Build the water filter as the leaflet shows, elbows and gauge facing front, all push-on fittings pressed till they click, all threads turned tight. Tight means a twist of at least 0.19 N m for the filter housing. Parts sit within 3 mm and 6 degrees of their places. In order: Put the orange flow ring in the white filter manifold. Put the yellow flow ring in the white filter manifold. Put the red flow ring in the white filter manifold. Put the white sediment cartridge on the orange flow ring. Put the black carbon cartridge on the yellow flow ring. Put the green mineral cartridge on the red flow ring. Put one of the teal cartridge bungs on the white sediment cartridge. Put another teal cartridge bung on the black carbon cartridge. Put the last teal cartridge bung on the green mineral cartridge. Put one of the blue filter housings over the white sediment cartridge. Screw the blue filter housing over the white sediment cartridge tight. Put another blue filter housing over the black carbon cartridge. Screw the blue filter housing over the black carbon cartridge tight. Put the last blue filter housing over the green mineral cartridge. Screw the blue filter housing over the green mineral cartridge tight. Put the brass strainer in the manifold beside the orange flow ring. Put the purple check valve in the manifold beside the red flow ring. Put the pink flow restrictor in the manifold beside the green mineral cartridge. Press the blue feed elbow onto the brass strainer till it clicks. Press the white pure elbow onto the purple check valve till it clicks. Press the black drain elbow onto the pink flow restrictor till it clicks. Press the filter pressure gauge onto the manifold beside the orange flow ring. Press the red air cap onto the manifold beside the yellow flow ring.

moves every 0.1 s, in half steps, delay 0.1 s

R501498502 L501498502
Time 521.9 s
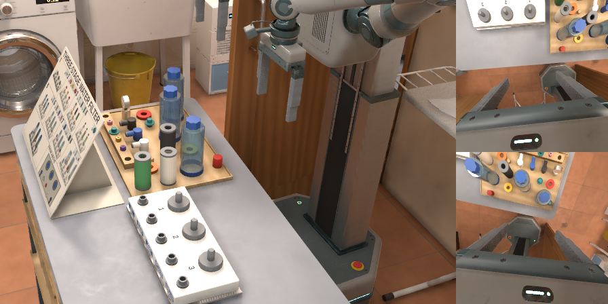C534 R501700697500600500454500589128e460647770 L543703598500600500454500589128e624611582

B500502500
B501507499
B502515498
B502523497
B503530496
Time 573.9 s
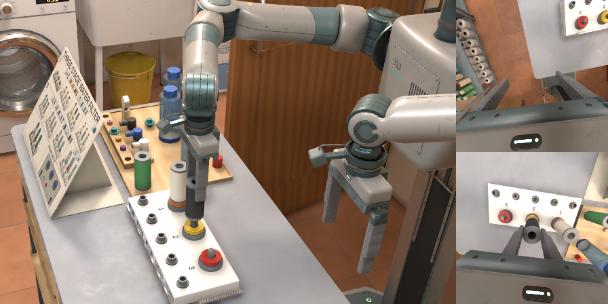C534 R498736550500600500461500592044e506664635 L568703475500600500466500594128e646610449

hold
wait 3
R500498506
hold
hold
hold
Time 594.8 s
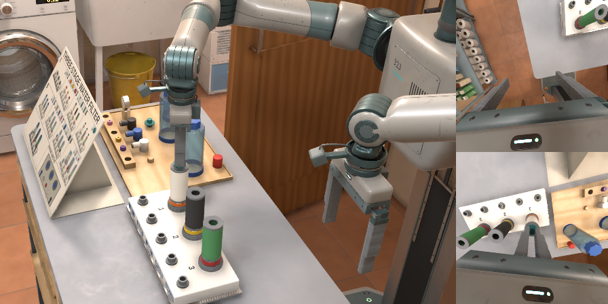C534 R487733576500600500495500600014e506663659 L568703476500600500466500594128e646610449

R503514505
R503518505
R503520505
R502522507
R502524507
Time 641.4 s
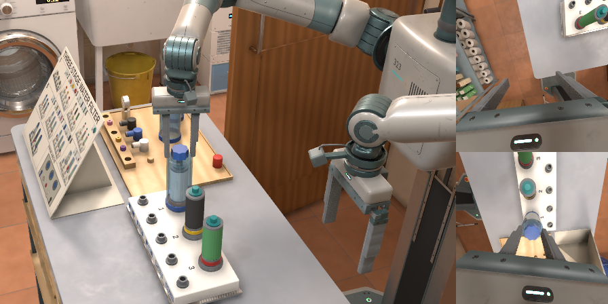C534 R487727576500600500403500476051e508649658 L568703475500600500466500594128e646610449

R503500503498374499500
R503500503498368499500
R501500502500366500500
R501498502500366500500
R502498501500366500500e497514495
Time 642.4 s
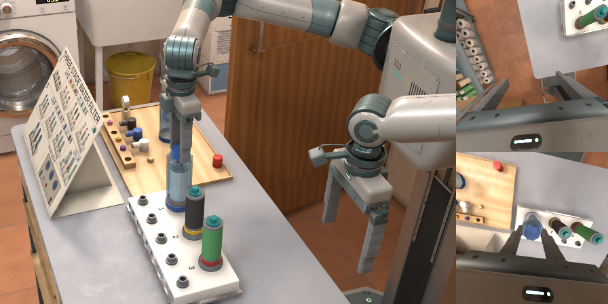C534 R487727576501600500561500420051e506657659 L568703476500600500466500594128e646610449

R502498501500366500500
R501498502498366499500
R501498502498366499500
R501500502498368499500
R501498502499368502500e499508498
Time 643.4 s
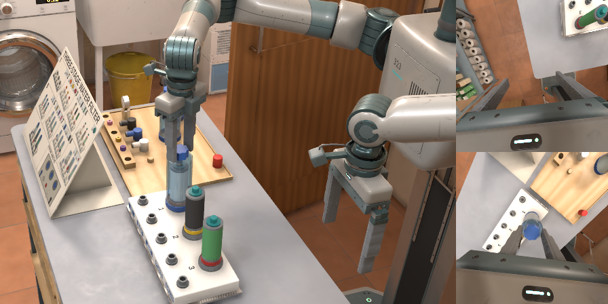C534 R487727576500600500543500590051e506662659 L568703475500600500466500594128e646610449

R501498502500396500460e499506496
R501498502500434500460
R501498502500506500500
R501498502500574500500
R501498502500618500500e501494498
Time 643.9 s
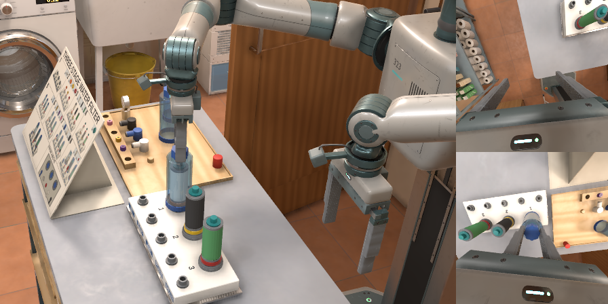C534 R487727576500600500497500600041e506662659 L568703475500600500466500594128e646610449

R501498502500632500500
R501498502500636500500
R501498502500636500500e501488496
R501498502500636500500
R501498502501636498500
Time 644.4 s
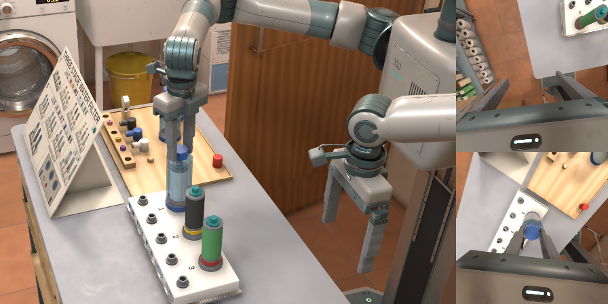C534 R487727576500600500583500556041e506660659 L568703475500600500466500594128e646610449

R501498502501636498500
R501498502501636498500
R503498503501636498500e501490496
R503498503501636498500
R503498503501636498500
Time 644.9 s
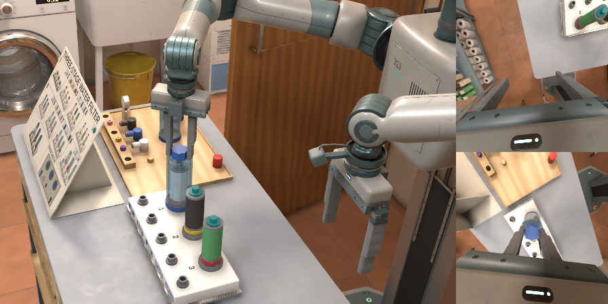C534 R487728576500600500594500467041e506658659 L568703475500600500466500594128e646610449

R503498503501636498500
R503498503501636498500e502486494
R503498503501636498500
R503498503501636498500
R503498503501636498500
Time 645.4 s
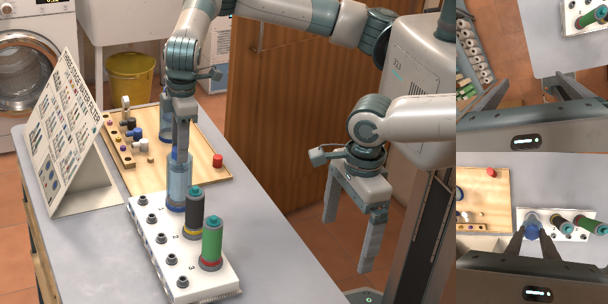C534 R487728576500600500509500400041e507654659 L568703475500600500466500594128e646610449

R503498503501636498500
R503498503501636498500
R503498503501636498500e502486492
R501498502501636498500
R501498502501630498500
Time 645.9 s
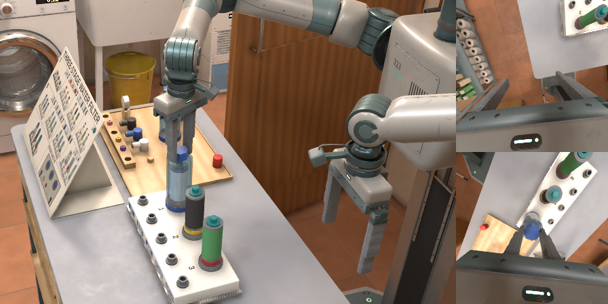C534 R487728576500600500425500434041e507652658 L568703475500600500466500594128e646610449

R501498502498594499500
R501498502498550499500
hold
hold
hold
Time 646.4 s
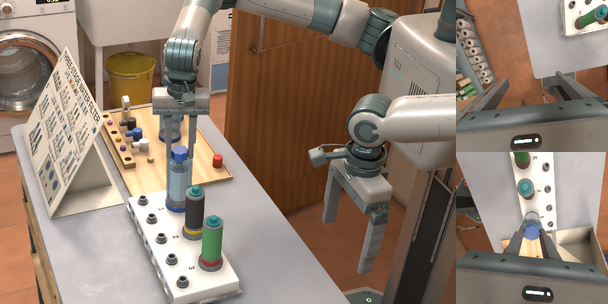C534 R487728576500600500400500491041e508650658 L568703475500600500466500594128e646610449

R501498502498480499510
R501498502498456499500
R503498503500422500500
R501498502500394500500e497512495
R501498502500376500500
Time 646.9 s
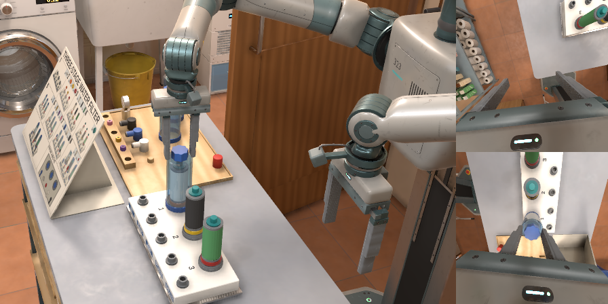C534 R487728576500600500408500461051e507652658 L568703476500600500466500594128e646610449

R501498502498368499500
R501498502498366499500
R503500503498366499500
R501500502500366500500e497514495
R501498502499366502500
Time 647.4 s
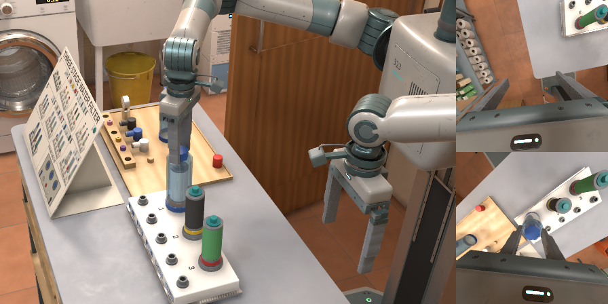C534 R487728576501600500484500401051e507655659 L568703476500600500466500594128e646610449

R501498502499366502500
R503498503498366499500
R501498502498368499500
R501498502498368499500e499508498
R501498502500368500500
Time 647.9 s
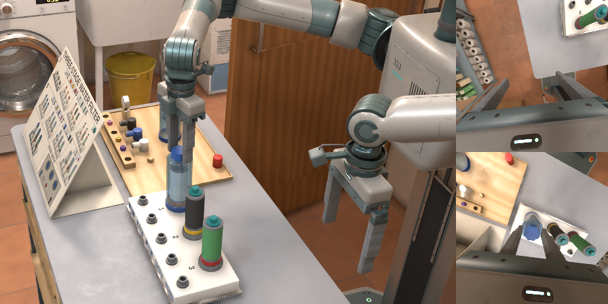C534 R487728576501600500576499435051e506658659 L568703475500600500466500594128e646610449

R501498502500366500500
R502498501500366500500
R501500502498366499500
R501498502498366499500
R501498502498366499500
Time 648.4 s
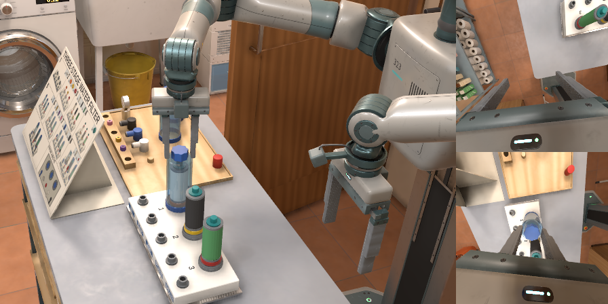C534 R487728576501600500595499531051e506660659 L568703475500600500466500594128e646610449

R501498502499366502500e499510498
R501500502499368502500
R501498502500368500500
R503498503500372500460
R501498502500396500460
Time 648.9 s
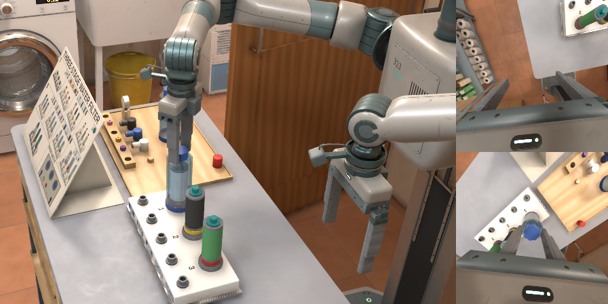C534 R487728576500600500523500597051e506663659 L568703475500600500466500594128e646610449

R501498502500434500460
R501500502500508500490e501496498
R501500502500576500490e501490496
R501500502500620500490
R501500502500636500500
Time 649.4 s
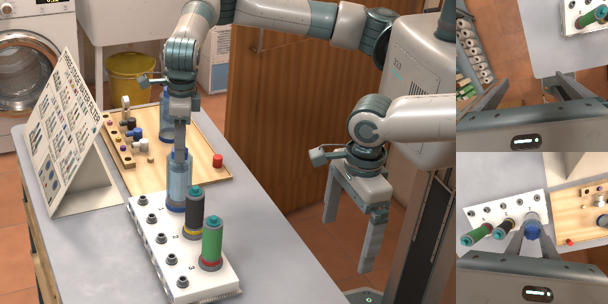C534 R487728576500600500515500599039e506662659 L568703475500600500466500594128e646610449

R501500502500638500500
R501500502500638500500
R501500502500638500500
R501500502500640500500e501492498
R501500502500640500500
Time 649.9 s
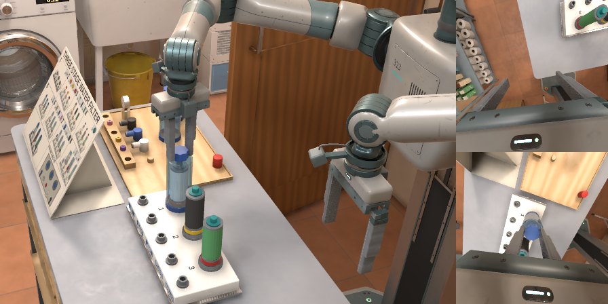C534 R487728576500600500593500536039e506660659 L568703475500600500466500594128e646610449

R501500502501640498500
R501500502501640498500e501490496
R501500502501640498500
R503500503501638498500
R503500503501638498500
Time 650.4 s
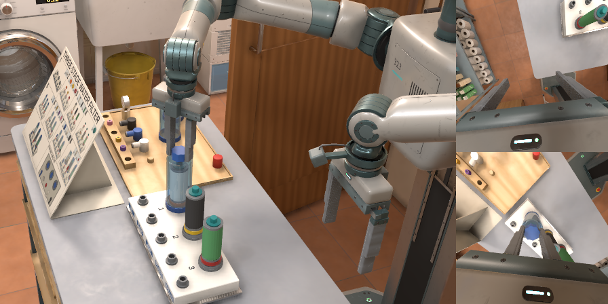C534 R487728576500600500576500435039e506658659 L568703475500600500466500594128e646610449

R503500503501640498500e502488494
R503500503501640498500
R503500503501640498500
R501500502501638498500
R501500502501638498500
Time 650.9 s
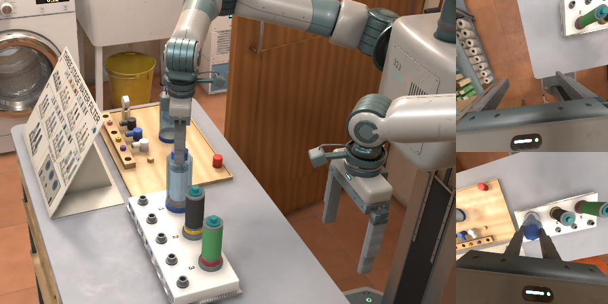C534 R487728576500600500491500400039e507655659 L568703475500600500466500594128e646610449

R501500502501632498500e502488494
R501500502501592498500
R501500502501548498500
hold
hold
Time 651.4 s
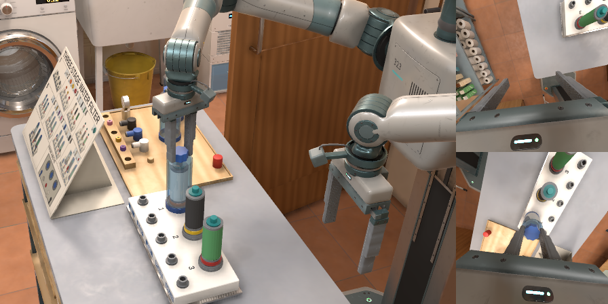C534 R487729576500600500420500439039e507652658 L568703475500600500466500594128e646610449

hold
R503500503499516498500
R503500503499534498500
R503500503499548498500
R501500502499548498500
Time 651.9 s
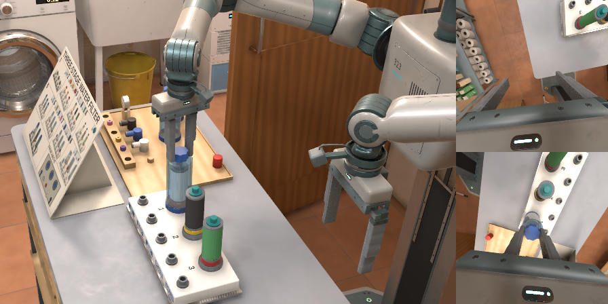C534 R487729576500600500415500447039e507652658 L568703475500600500466500594128e646610449

R501500502499534498500
hold
hold
hold
R501498502500502500511
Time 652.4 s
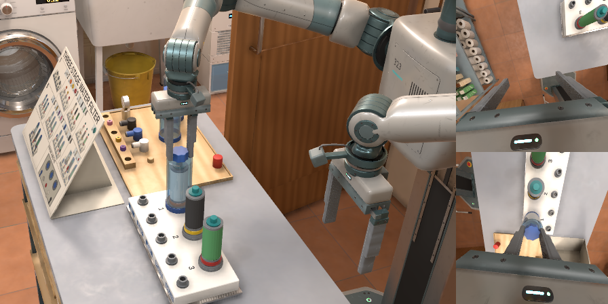C534 R487729576500600500406500466039e507652658 L568703475500600500466500594128e646610449

hold
hold
R503498503499502498500
hold
hold
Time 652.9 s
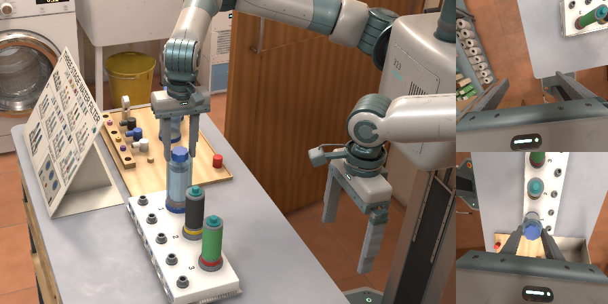C534 R487729576500600500406501467050e507652658 L568703475500600500466500594128e646610449

hold
R501468504500496500500
R497440510500488500500
R489432532499454502500
R482450559500418500500
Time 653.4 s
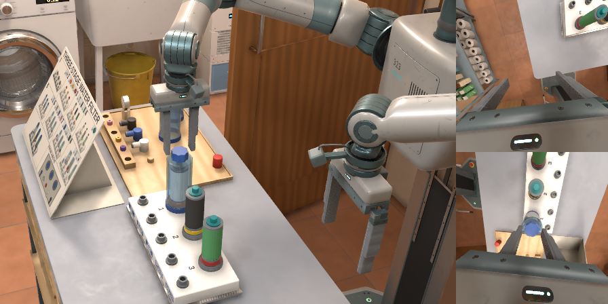C534 R486723577501600500407501463050e508650659 L568703475500600500466500594128e646610449

R474472578500392500500e508504560
R470488585498382499500e509514567
R470498585498380499500e509518565
R472504586500380500500
R477506585499380502500
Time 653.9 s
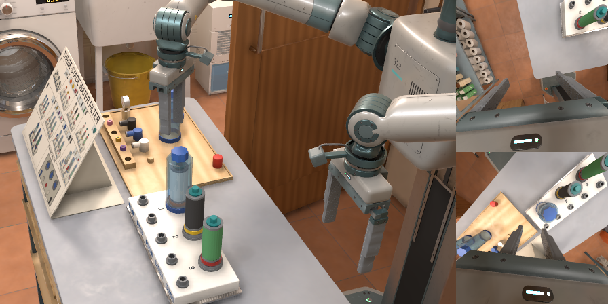C534 R479718595501600500473500404050e510651675 L568703476500600500466500594128e646610449

R478506585499378502500
R481506584500378500500
R483504584500380500500
R485506585500380500500e519518557
R487506586500380500500e522512556
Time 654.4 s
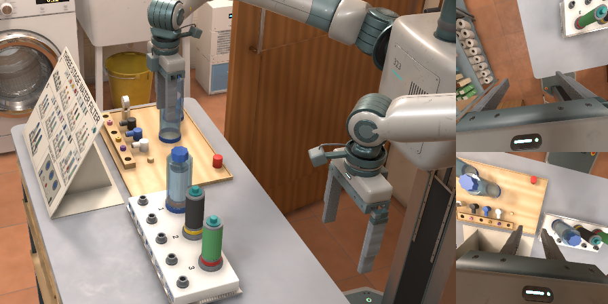C534 R475720612501600500553499415050e513655686 L568703476500600500466500594128e646610449

R489506586500380500500
R493504585500380500500
R495504586500378500500
R497504586500378500500
R499504585500380500500
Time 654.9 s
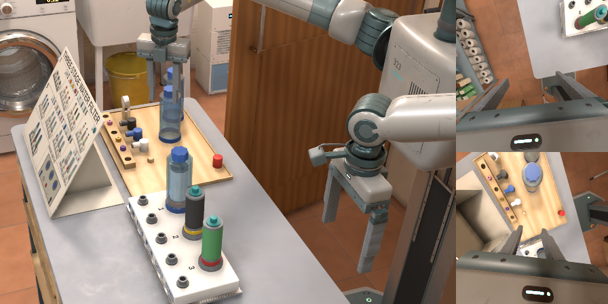C534 R473721633501600500600499501050e520660703 L568703476500600500466500594128e646610449

R503506586500380500500e531512552
R505506586500380500500e535510553
R507504587500380500500e536510551
R507504587500380500500e539512552
R509504588500380500500
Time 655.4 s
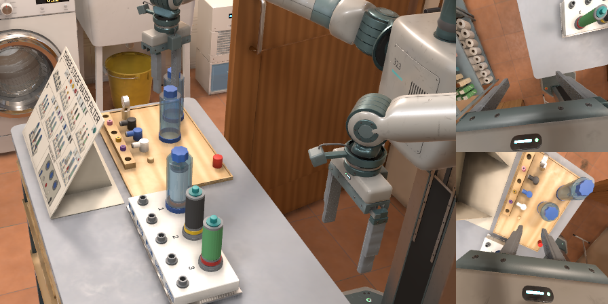C534 R473723652500600500560500580050e529663716 L568703476500600500466500594128e645610449

R510508584500384500500
R510524569500402500500
R508536552500426500500
R506532531500456500500
hold
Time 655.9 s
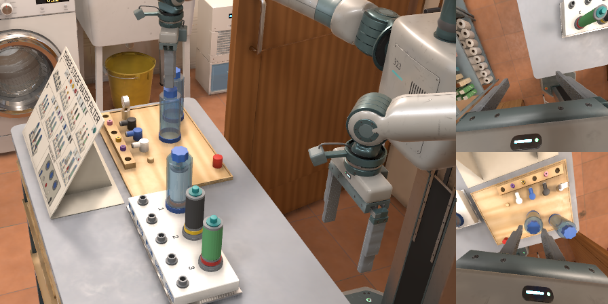C534 R475728665501600500499500600050e536666723 L568703476500600500466500594128e645610449

hold
hold
hold
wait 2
R503498497
hold
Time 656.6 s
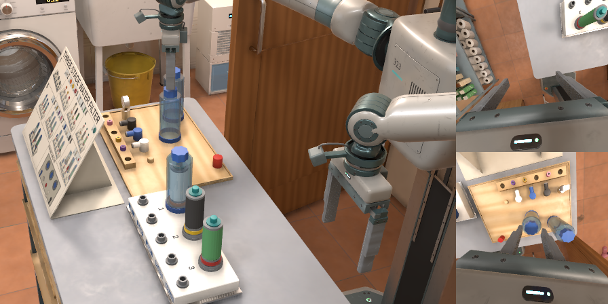C534 R475729666501600500494500600050e537667724 L568703476500600500466500594128e645610449

hold
hold
hold
R502516499
R502532499501500502500
R502540499
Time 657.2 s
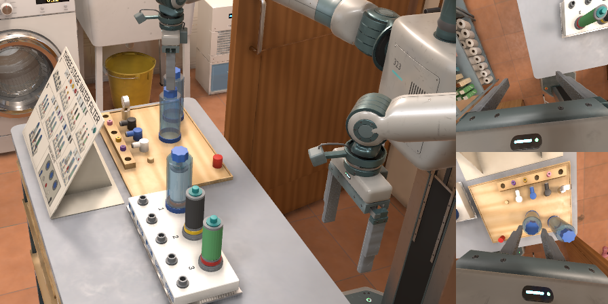C534 R475730666501600500494500600050e536668724 L568703476500600500466500594128e645610449

R502534501
R502520501
hold
hold
R502498499500500500460
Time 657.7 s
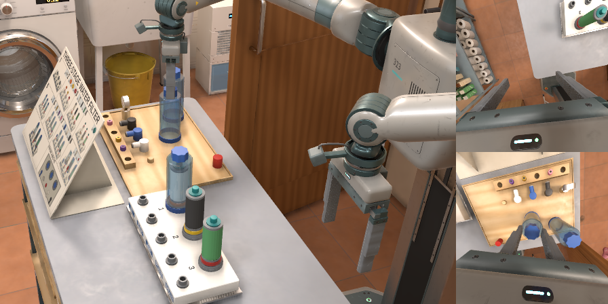C534 R475736666500600500494500600050e537669725 L568703476500600500466500594128e645610449

R502498499500500500460
R502498499500500500460
R502498501500500500490
R502498501500500500490
R502498501500500500490
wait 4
R507472483
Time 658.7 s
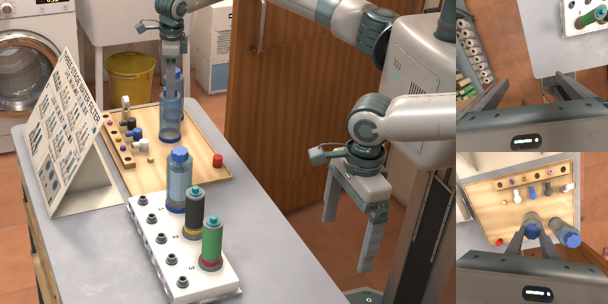C534 R475736666500600500494500600039e536669725 L568703476500600500466500594128e645610449

R511448461e483478481
R516422428e467464462
R521412400
R527408381
R528408375
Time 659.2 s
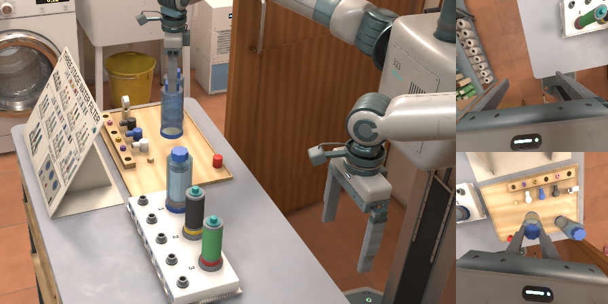C534 R477724653500600500494500600039e532664720 L568703476500600500466500594128e645610449

R528410375
R528410377
R528410375498494499500e453442406
R528408375498488499500e457438399
R528408375500476500500
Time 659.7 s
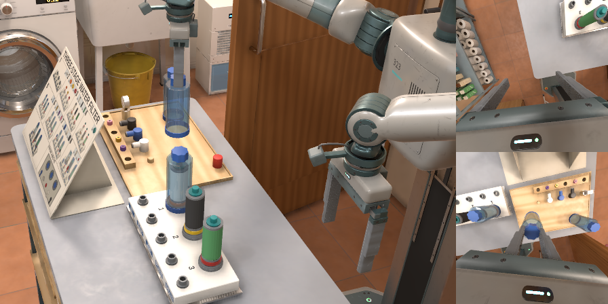C534 R483702622500600500491500600039e519651697 L568703476500600500466500594128e645610449

R528410375500464500500
R528412375499456502500e478428386
R528418375499452502500e486426384
R531434367498448501500e487440376
R531456359498444499500e484468369
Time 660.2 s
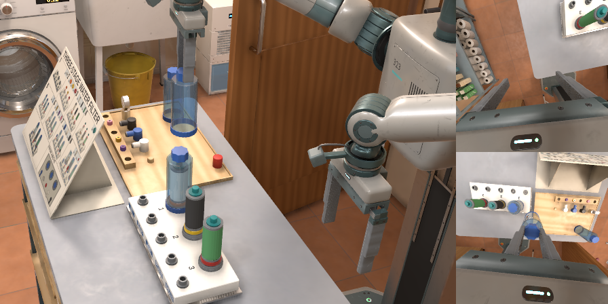C534 R489684594500600501460499592039e514637672 L568703476500600500466500594128e645610449

R530480353500440500500e485484361
R531496351500440500500e490496358
R532514353499442502500e493508361
R532528363498444501500e496520370
R526544391498454501500e497528398
